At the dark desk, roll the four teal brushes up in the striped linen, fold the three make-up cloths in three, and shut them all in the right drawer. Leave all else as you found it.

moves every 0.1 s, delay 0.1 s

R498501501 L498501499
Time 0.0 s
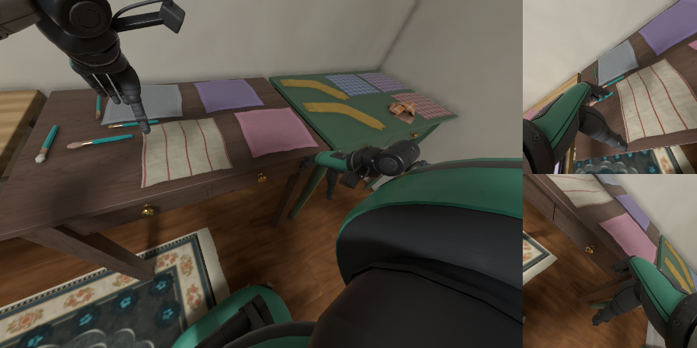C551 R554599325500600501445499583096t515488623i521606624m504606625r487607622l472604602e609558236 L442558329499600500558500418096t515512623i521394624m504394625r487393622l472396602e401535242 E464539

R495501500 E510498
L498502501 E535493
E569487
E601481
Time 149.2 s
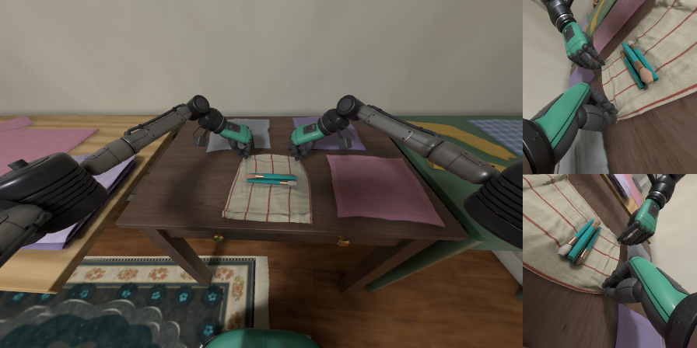C546 R527601366497598520401495512000t514540625i522551626m503551626r488547622l472549610e583550284 L481600371505598520400505498000t514461625i522449626m503451626r488453622l472451609e415552292 E503532

R501503510506500499500 L498503511506500500500
R500504509505500499500 L498503510505500500500
R501504508505500500500 L498503509505500500500
R501503507504500500500 L498503508
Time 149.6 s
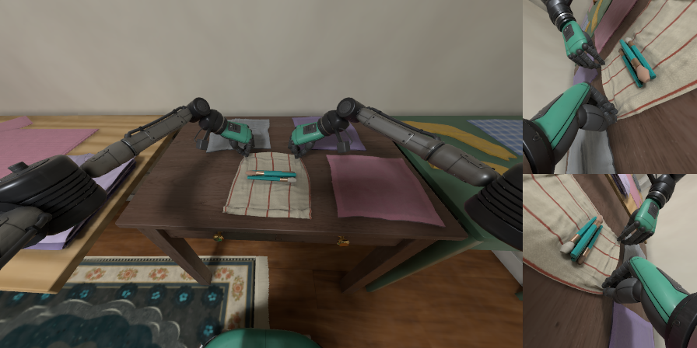C546 R527601369498596528401495511000t514540625i522551626m503551626r488547622l472549610e583551283 L481601374505596528400505498000t514461625i522449626m503451626r488453622l472451609e415553292 E503532

R501503506 L498503507503500500500
hold
hold
hold
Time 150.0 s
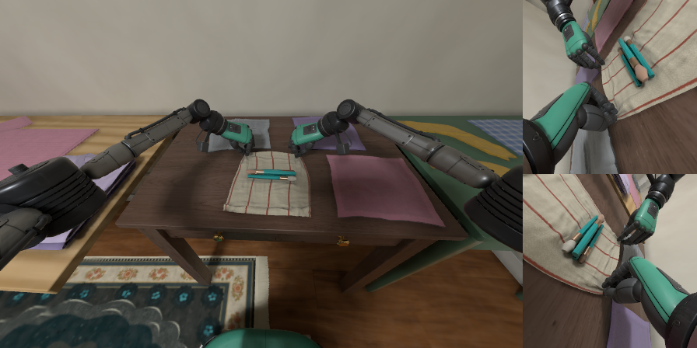C546 R527601370498595531401494511000t514540625i522551626m503551626r488547622l472549610e583551283 L481601375505595531400506498000t514461625i522449626m503451626r488453622l472451609e415554291 E503532

R500500501 L497500502
R501497499 L497497499
R501494497e525493487 L496494496e488489498
R501492495 L496492494
R501491493 L496490492
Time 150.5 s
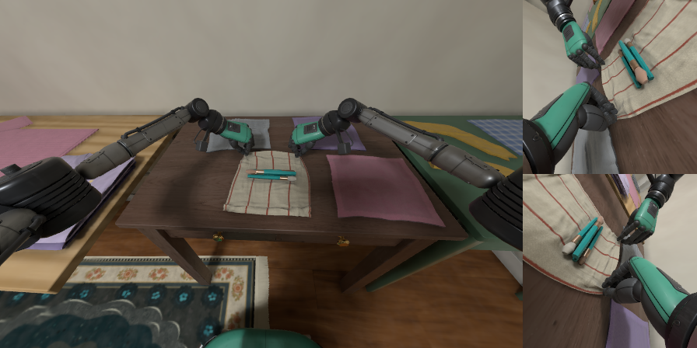C546 R527599369498595531401494511000t514541625i522551626m503551626r488547622l472549610e585550282 L481599374505595531400506498000t514460625i522449626m503451626r488453622l472451609e412553291 E503532

R501489491 L496489491
R501488490 L496488490
R499488489 L496488490
R499491489 L496490489
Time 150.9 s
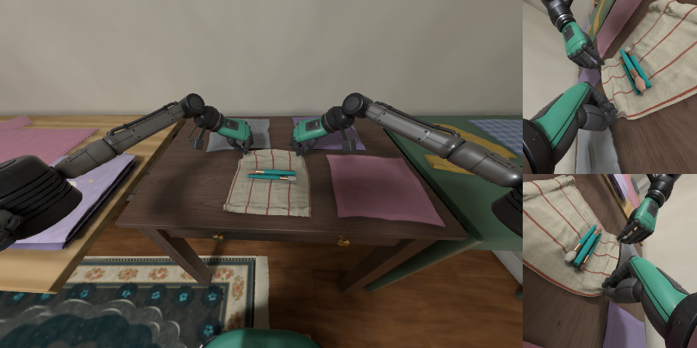C546 R527594365498595531401494511000t514541625i522551626m503551626r488547622l472549610e589548280 L481594369505595532400506498000t515460625i522449626m503451626r488453622l472451609e407551289 E503532

R500492488 L496492488
R500494487 L497493487
R500494485 L497494486
R499495484 L496495485
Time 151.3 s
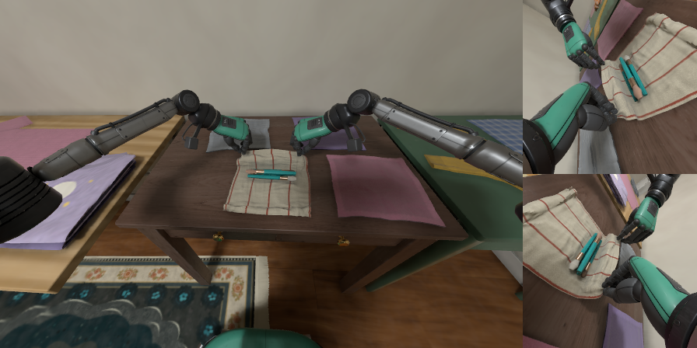C546 R527590359498595531401494511000t514541625i522551626m503551626r488547622l472549610e594546277 L480590364505595531400506498000t515460625i522449626m503451626r488453622l472451609e401549286 E503532

R499496484 L496497485
R499499485 L496499485e490490495
R499502485 L496502485e491489496
R500506485 L497505485e491493495
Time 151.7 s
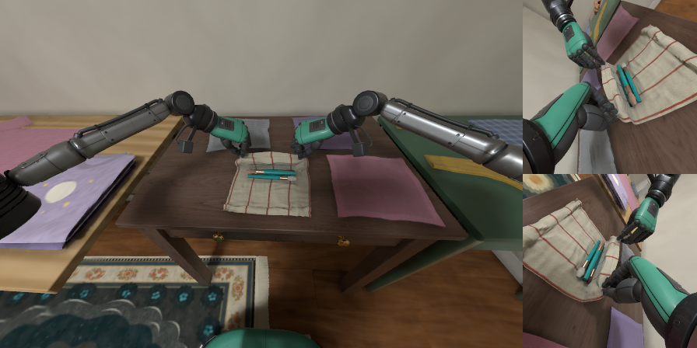C546 R527588352498595531401494511000t514541625i522551626m503551626r488547622l472549610e598546274 L480588357505595531400506498000t515460625i522449626m503451626r488453622l472451609e396548283 E503532

R499509485 L497509485e493497495
R499511485 L496512486e494498495
R499512486 L497512487e494498495
R499514486 L497513487e495498497
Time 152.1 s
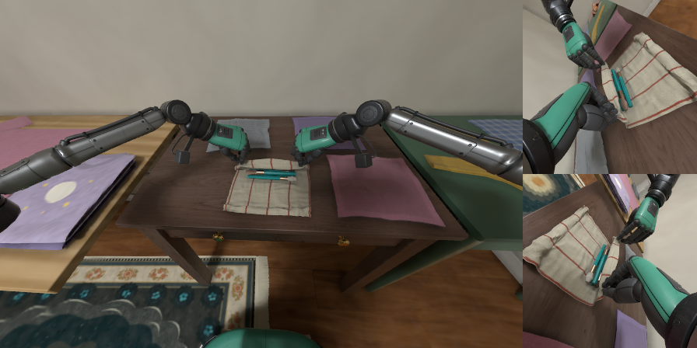C546 R526590345498595531401494511000t514541625i522551626m503551626r488547622l472549610e602546270 L480590350505595532400506498000t515460625i522449626m503451626r488453622l472451609e392548279 E503532

R500514488 L497514488e496498497
R500513490 L497513490
R500512491 L497512491
R500511493 L497511494
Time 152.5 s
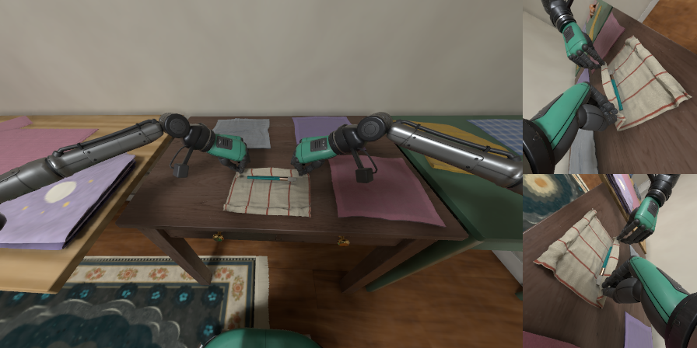C546 R526594340498595531401494511000t514541625i522551626m503551626r488547622l472549610e605547267 L479594345505595531400506498000t515460625i522449626m503451626r488453622l472451609e389549276 E503532

R500509497 L497509497
R500506499 L497506500
hold
hold
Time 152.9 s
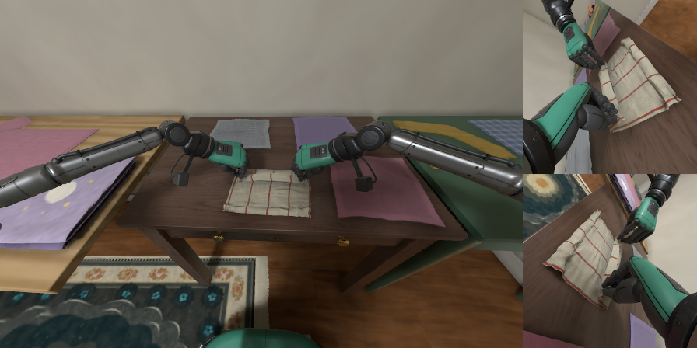C546 R526597338497595531401494511000t514541625i522551626m503551626r488547622l472549610e606548266 L479597342505595531400506498000t515460625i522449626m503451626r488453622l472451609e388550275 E503532

hold
R500503500500501499500 L498503501500499500500
R500503499501502500500 L498503500500498499500
R500503498501503501500 L497502498501497499500
R500503497501504501500 L497502498501497499500
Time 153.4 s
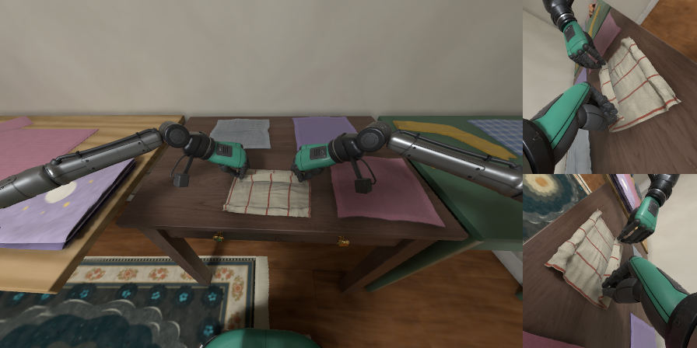C546 R526597337498595532401494512000t514541625i522551626m503551626r488547622l472549610e606548265 L479597342505595532400506497000t515460625i522449626m503451626r488453622l472451609e387550275 E503532

R500503496501505501500 L497503497501496498500
R500503496502505501500 L497504497501496498500
R500503496502505501500 L496503497501495498500
R500503496502505501500 L496503497501495499500
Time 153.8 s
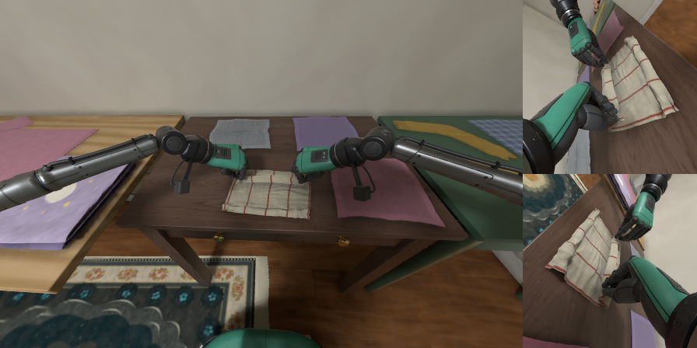C546 R526597335498594534402491518000t514541625i522551626m503551626r488547622l472549610e608548263 L479597340506594534401509492000t515460625i522449626m503451626r488453622l472451609e385550272 E503532

R500503496502505501500 L497503497502495498500
R500503496502505502500 L497503497502495498500
R500503496502505502500 L496503497501495498500
R500504497501505501500 L497503497501495498500
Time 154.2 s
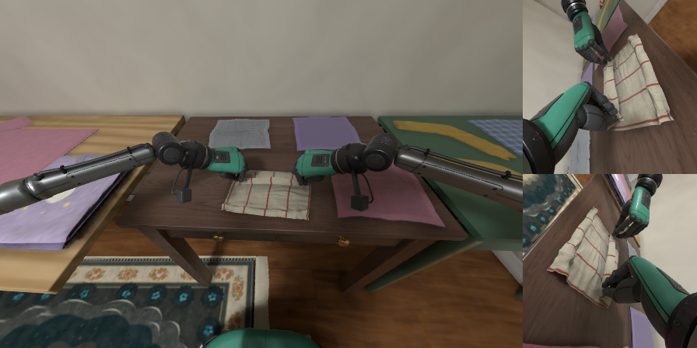C546 R526597333498593537404488524000t514541625i522551626m503552626r488547622l472549610e610548260 L479597339506593537402512485000t515460625i522449626m503451626r488453622l472451609e383550270 E503532

R500504497501505501500 L496504498501495498500
R500504497502505501500 L497504498501496498500
R500503496502505502500 L497504497501496499500
R500503497502505502500 L497504497502495499500
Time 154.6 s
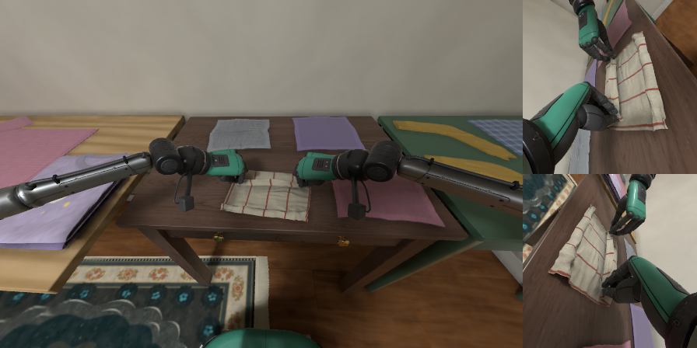C546 R526598332498592540406485530000t515541625i523552626m503551626r488547622l472549610e611549257 L479598337506592540404515479000t515460625i522449626m503451626r488453622l472451609e381550267 E503532

R499504497501505502500 L496504498501495498500
R499505497501505501500e513493478 L496504498501495497500
R500505497502505501500 L497505498501496498500
R500505498502505502500 L497505498501495498500
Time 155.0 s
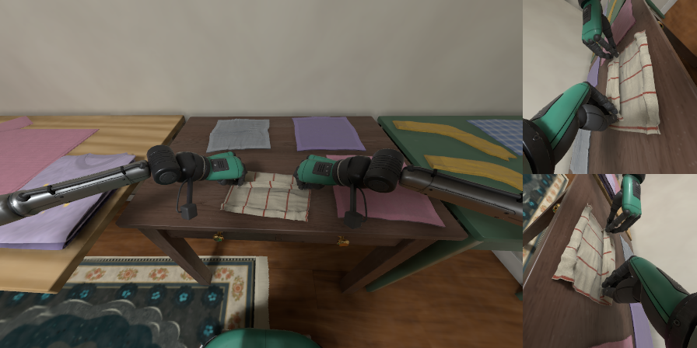C546 R526598330498591542409481536000t515541625i523552626m503552626r488547622l472549610e612550255 L478598335505591542406519472000t515460625i522449626m503451626r488453622l472451609e380551265 E503532

R500506497501505502500 L497505498501495498500
R500506498501505502500 L497505498501495497500
R500506498502505502500 L497506498501496498500
R500506498502505502500 L497506498501496498500
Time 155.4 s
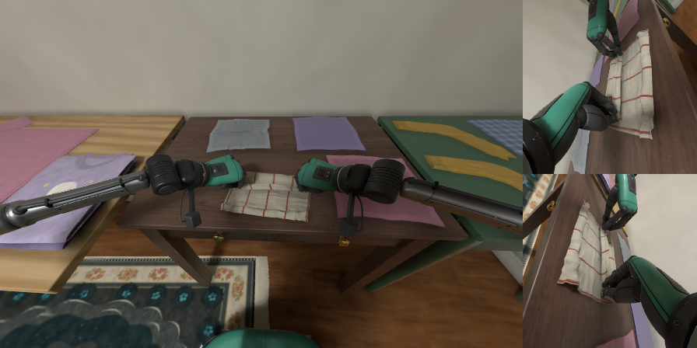C546 R526599329498590545412478542000t515541625i523552626m503551626r488547622l472549610e613551253 L478599334506589545408522467000t515460625i522449626m503451626r488453622l472451609e379552263 E503532

R500506498501505501500 L497506499501496498500
R500505499501504501500 L497505499501496498500
R500505500501503501500 L497505500500497499500
L497505500500497499500
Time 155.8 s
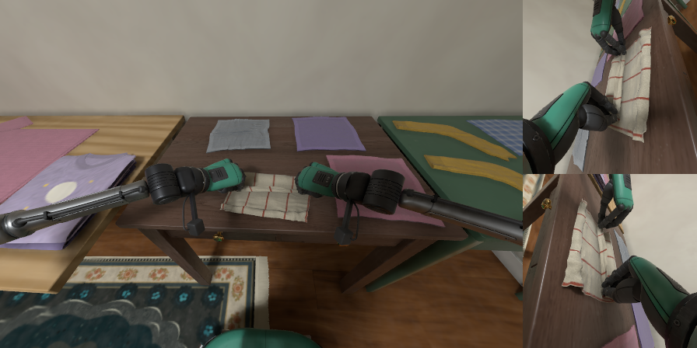C546 R526601328499588547415474547000t515541625i523552626m503551626r488547622l472549610e613553251 L478600333506588547411526462000t515460625i522449626m503451626r488453622l472451609e378554261 E503532

R501503501500502500500
hold
hold
hold
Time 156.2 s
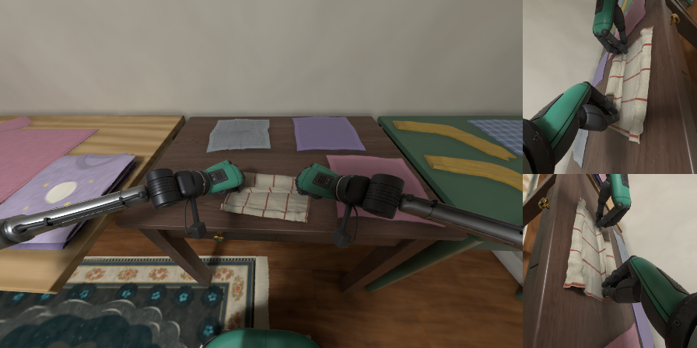C546 R526601327499588547417473548000t515542625i523552626m503551626r488547622l472549610e614554251 L478601332506588547412527460000t515460625i522449626m503451626r488453622l472451609e378555260 E503532

hold
hold
hold
hold
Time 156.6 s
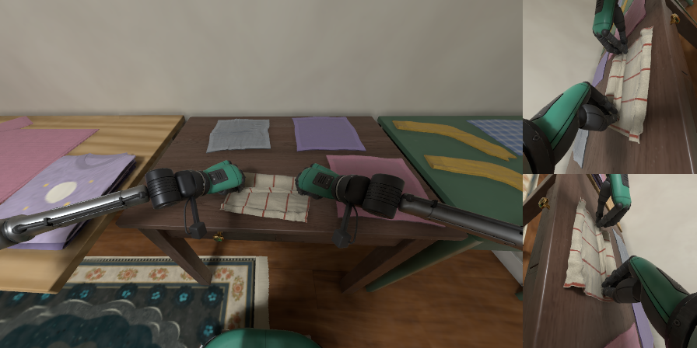C546 R526601327499588547417473548000t515542625i523552626m503551626r488547622l472549610e614554251 L478601332506588547412527460000t515460625i522449626m503451626r488453622l472451609e378555260 E503532

hold
hold
hold
hold
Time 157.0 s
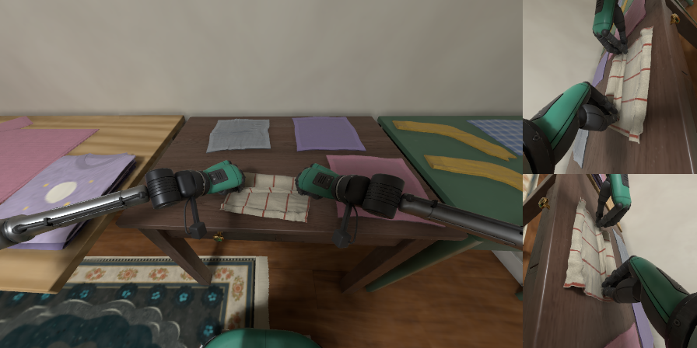C546 R526601327499588547417473548000t515542625i523552626m503551626r488547622l472549610e614554251 L478601332506588547412527460000t515460625i522449626m503451626r488453622l472451609e378555260 E503532

hold
R500502504 L498502504
R500502505t501509496i498494497m501499498r500504500l499503500 L498501505t501492497i499505498m501500499r499497500l499496501
R501501505t501497499i499505500m501507499r499511501l499509501 L498501506t501503499i499494500m501491500r499489500l499488501e506500510
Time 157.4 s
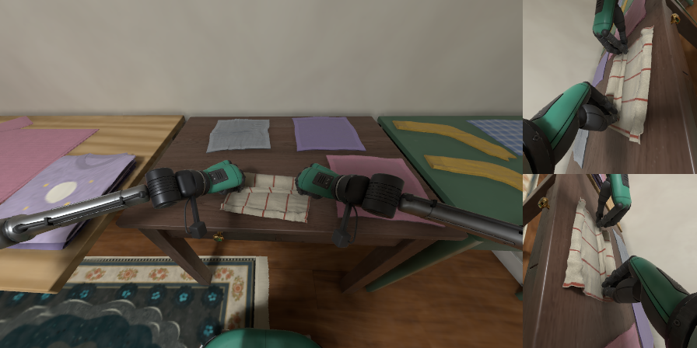C546 R526601328499588547417473548000t515542625i523552626m503551626r488547622l472549610e613554251 L478601333506588547412527460000t515460625i522449626m503451626r488453622l472451609e378555260 E503532

R501501505t500487500i499508499m501513500r499521502l500518500 L498501506t500512500i499490499m501483500r500486500l499481501
Rt500483500i499516500m500514500r500515500l500515500 Lt500514500i499484500m500485499r500483501l500486500
Rt500486500i499512499m500510500l501508499 Li500488500m500489500r500489500l501493499
Rt500494500r501504498l501506499 Ll501495499
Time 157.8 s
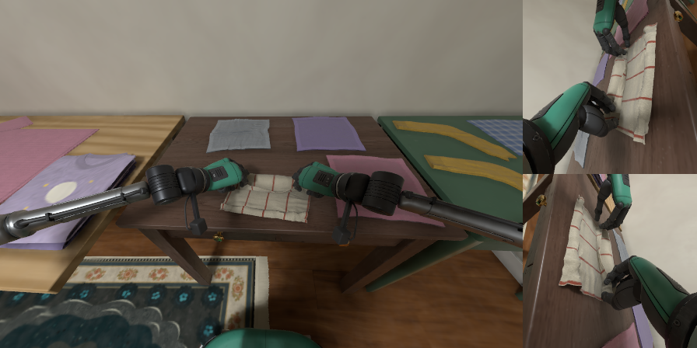C546 R527601329499588547417473548020t515530624i521564626m504565625r487565623l472566610e613554251 L478600334505588547412527460020t515471624i521436626m504436625r487436622l471434610e378554261 E503532

Lm500498500
hold
hold
hold
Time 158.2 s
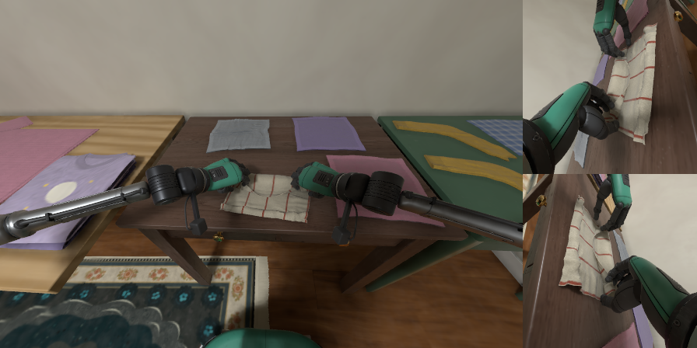C546 R527601329499588547417473548027t515526625i521568625m504567625r488568621l473570609e613554251 L478600334505588547412527460027t515474624i521432626m504432625r487433622l472430609e378554261 E503532

Ri500499501
hold
hold
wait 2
L499503500
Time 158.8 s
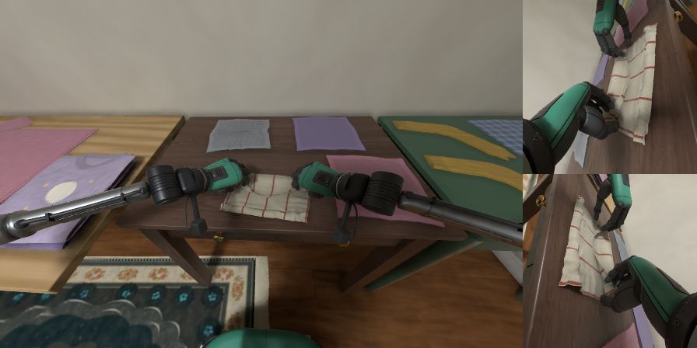C546 R527601329499588547417473548026t515526625i521567626m504567625r488568621l473570609e613554251 L478600334505588547412527460027t515474624i521432626m504432625r487433622l472430609e378554261 E503532

R498502501
hold
hold
hold
R502496500t500499500i500502500m500501500r500501500l500501500 L496497500t500501500i500499500m500499500r501498500l500499500
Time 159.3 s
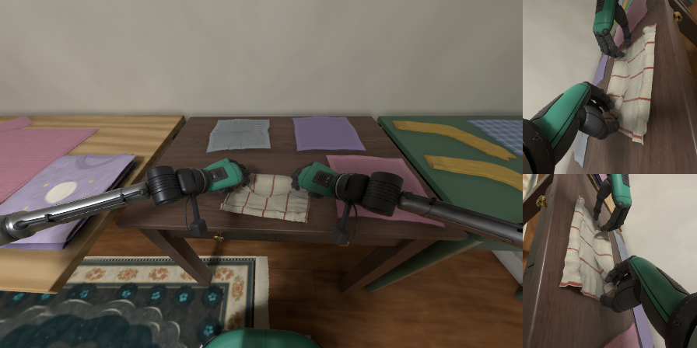C546 R526601328499588547417473549026t515526625i521567626m504567625r488568621l473570609e613554251 L478601333505588547412527460027t515474624i521432626m504432625r487433622l472430609e378554261 E503532

R505491498 L493492498
R506487495m500501500 L491488495m500499500
R505488493500499500500 L491489494500502501500
R504492492499497498500 L492493494499505503500
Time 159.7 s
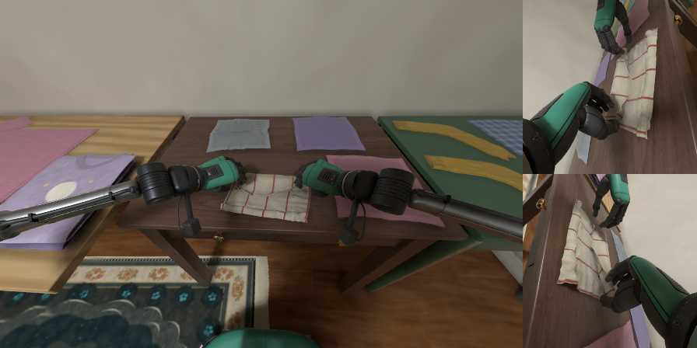C546 R529597327499588547417473548028t515525625i521569626m504568625r488569621l473571609e615551249 L476596332505588547413527460028t515475624i521432626m504431625r488431622l472429609e377552259 E503532

R501498491499495497500 L495499494499508504500
R499502491498495497500 L497503493499509505500
R498503491498495497500 L497503493499509505500
R499503491499495497500 L497502493499509505500
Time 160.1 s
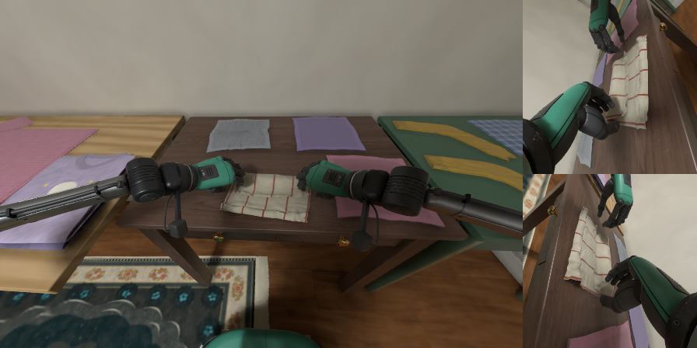C546 R530595322499589546413477543028t515525625i521569626m504569625r488569621l473571609e617548246 L474595328505588547408522469029t515475624i521431626m504431625r488431622l472429609e375548257 E503532

R498503491499494497500 L497503494499509505500
R496503491498494496500 L498503494499509506500
R495503491498494496500 L498504494498509506500
R494504491498494497500 L498503494498509505500
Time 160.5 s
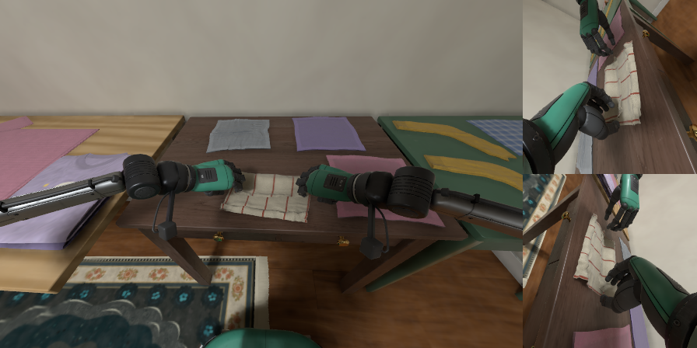C546 R529595318500589545409482537029t515525625i521569626m504569625r488569621l473571609e617547245 L474595325504589546403514480029t515475624i521431626m504431625r488431622l472429609e374546257 E503532

R493504491499495497500 L498503494499509505500
R492504491499495496500 L498504493499509505500
R490505491499494496500 L498505493499509505500
R488505491498494497500 L498505494498509505500
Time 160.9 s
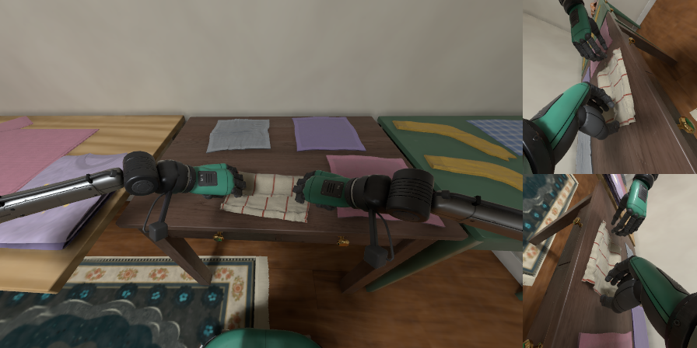C546 R527596314501590544406486530029t515525625i521569626m504569625r488569621l473571609e617547246 L474596322503590544401508492029t515475624i521431626m504431625r488431622l472429609e374545257 E503532

R486506491498495497500 L499505494499509505500
R485506492498495497500 L499506495499508504500
R486506494499495497500 L499506495499507504500
R488505496 L498505497499506503500
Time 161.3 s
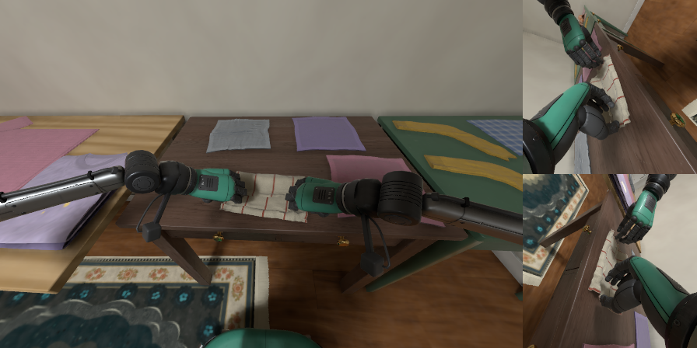C546 R523597310502590543403491523029t515525625i521569626m504569625r488569621l473571609e616548249 L474597319503590543400501503029t515475624i521431626m504431625r488431622l472429609e375545258 E503532

R491504497499498499500e508490486 L499504498499504502500
R494503499 L498503500499502501500
R497502501
hold
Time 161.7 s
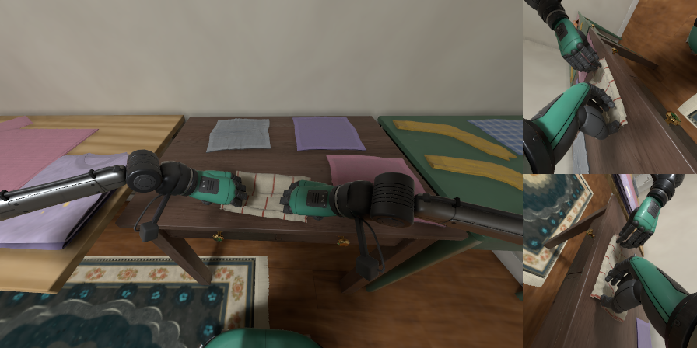C546 R520598308502591542403492521029t515525625i521569626m504569625r488569621l473571609e615548251 L474598317502590543400499508029t515475624i521431626m504431625r488431622l472429609e375545259 E503532

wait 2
R497506502500500499500 L499506502499500498500
R497510502 L499510502499500496500
R496513502 L499513501498501495500
R496512501 L499512501498501495500
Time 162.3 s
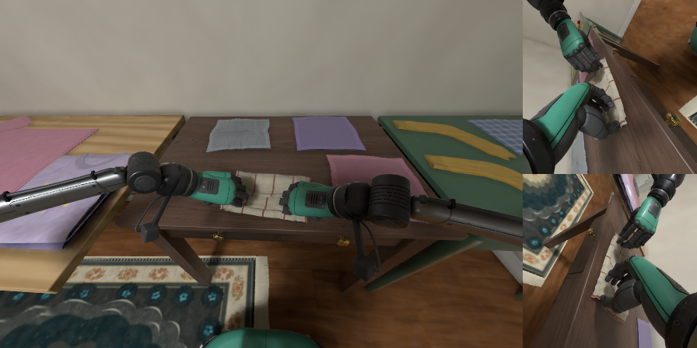C546 R520599308502591542403493521029t515525625i521569626m504569625r488569621l473571609e614549252 L474599318504590542400501507029t515475624i521431626m504431625r488431622l472429609e375546259 E503532

R496512501 L500512502498500495500
R497512502 L499511502499500495500
L498508502
Rt501500500
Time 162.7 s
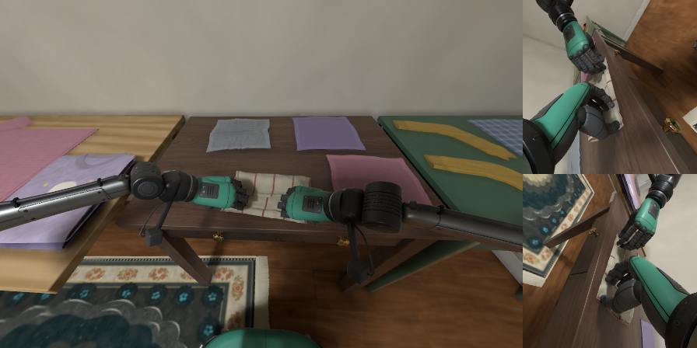C546 R519602308502590543402493521029t514525624i521568626m504569625r488569621l473571609e613551253 L475603318510591541401508507029t515475624i521431626m504431625r488431622l472429609e375548258 E503532

Rt502500500i501501500
hold
Lt502501501
R498507502t502505500i501495500m500495500r500496500l500495500 L499504502t501496501i500506500m500505500r500506500l500505500
R497507502 L500504502
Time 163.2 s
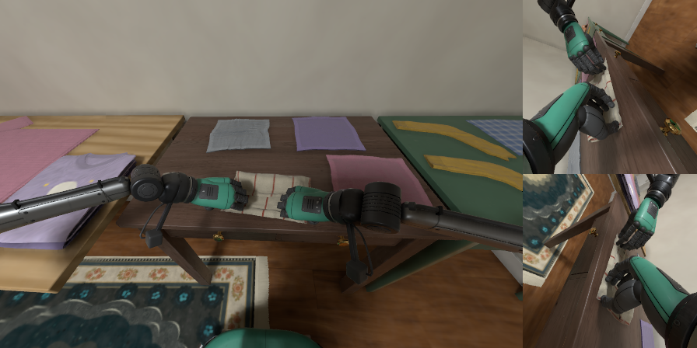C546 R519603308502590543403493521029t514525624i521568625m504568625r488569621l473571609e613551253 L475603318511590541401509507028t514474624i521432626m504431625r488431622l472429609e375548258 E503532

R496507503t501505500m500495500r500496500l500495500 L501504502499501499500t501494500i500506500m500505500r500506500l500505500
R496508503t501505500i500494500m500495500r500496500l500495500 L501504502t502493500i500506500m500505500r500506500l501505500
R496508502i500495500m500495500r500496500 L502504502t502493500i500506500m500505500r500506500l501505500
R497508502t501505500i500495500m500495500r500496500l500495500 L502504502t502493500i500506500m500505500r500506500l500505500
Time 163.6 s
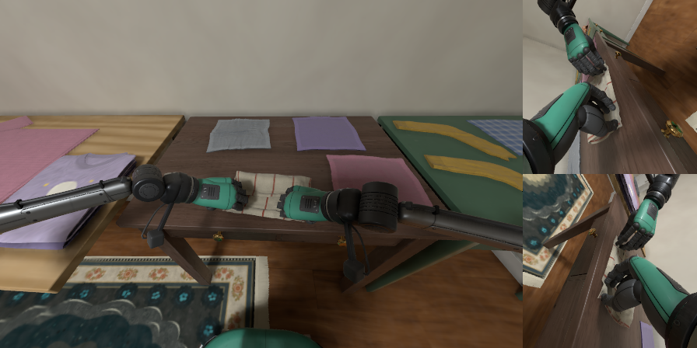C546 R517602309502590543403492521017t514530624i520562625m504562625r488563621l472564609e613551254 L476603317512590541401510508016t513469625i521440626m504438625r488439622l472436609e375548258 E503532

R497508502t501505500i501495500m500495500r500496500l500496500 L501504502t502493500i500506500m500505500r500506500l500505500
R497508502t501505500i501495500m500495500r500496500l500496500 L500504502t501493500i500506500m500505500r500506500l500505500
R497508502t501505500i501495500m500495500r500496500l500495500 L500504502t501493500i500506500m500505500r500506499l500505500
R497508502t500505500i501495500m500495500r500496500l500495500 L501504501t500493500i500507499m500505500r500506499l500505500
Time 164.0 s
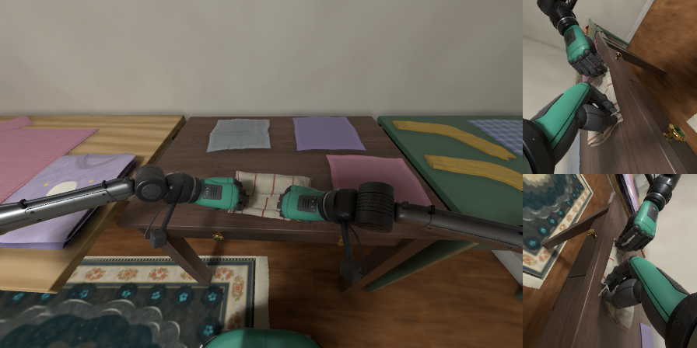C546 R516602309501590543403492521006t515535624i520557625m504555626r488558621l472559609e612552255 L478603317512590541401510508001t515462625i521446626m504445625r488447622l472442609e376548259 E503532

R497508502t500505500i500495500m500494500r500496500l500495500 Lt500492499i500506498m500505500r500505500l500505500
Rt500505500i500495500m500494500r500496500l500495500 Lm500506499l500505500
Rt500506500i500495500m500495500r500495500l500495500 Lt501494498m500503499l500505500
Ri501497499m500499499r500495500l500496500 L498505502t502488497i500507498m500503499
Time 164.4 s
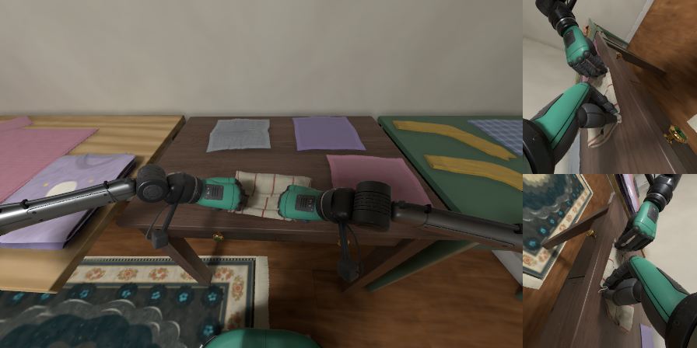C546 R515602309502590543403492521000t515537626i520552626m504549626r488553621l472552609e611552256 L478603317512590541401510508000t514461626i521449626m504450626r488452622l472448609e376549259 E503532

Rt501510497i500495498m500497498r500494500 Lt502483495i499509497m500503498
Rt501515495i500492498m500496498 Lt503481494i499510496m501504498
Rt502516494i499491497m500495498 Lt502480494
Li499510496
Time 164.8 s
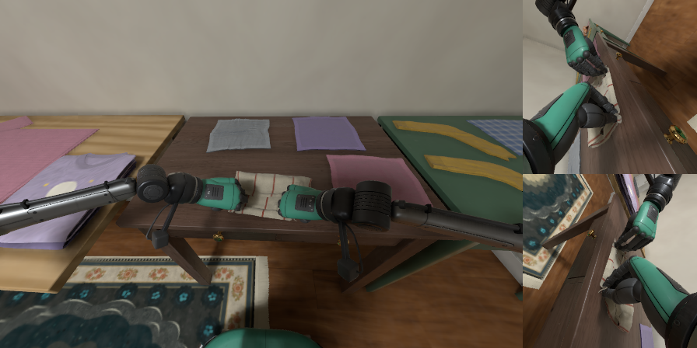C546 R515602309502590543403492521000t515538626i521552626m504548626r488547622l472549609e611552256 L478603317512590541401510508000t514461626i521449626m504450625r488453622l472451609e376549259 E503532

hold
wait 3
R502505502 L497501503
R503502503 L495498504
R504498504 L494495506
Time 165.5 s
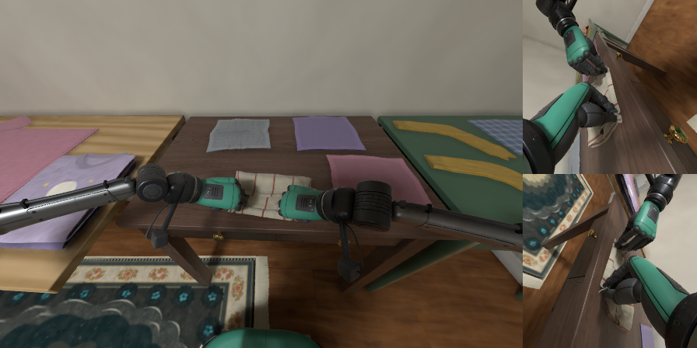C546 R515602309502590543403492521000t514539625i520552626m503547625r488547621l472549609e612552255 L478603317512590541401510508000t514460626i522448626m504449626r488453622l472451609e376548259 E503532

R504495504 L494494505t502485496i499509497
R503493504t502514495i500492497 L494494505t502488497i499508498m500503499
R502494503t501511497i500494498m501498499 L494495505
R501497503t501509497 L495497504
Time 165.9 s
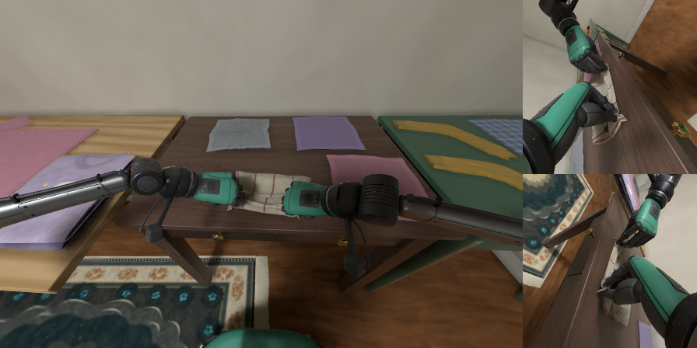C546 R517600310502591542402493521000t515539625i521552626m503548626r488547621l472549609e612551255 L477600319512590541401510508000t514460626i522448626m504450626r488453622l472451609e375547258 E503532

L496500503
Rt501510497 Lt502487496i499508497
Rt501511496i499492497 Lt502486496i499509497m500504498
Rt501512496i499491497m500496498 Lt502484495i499510496
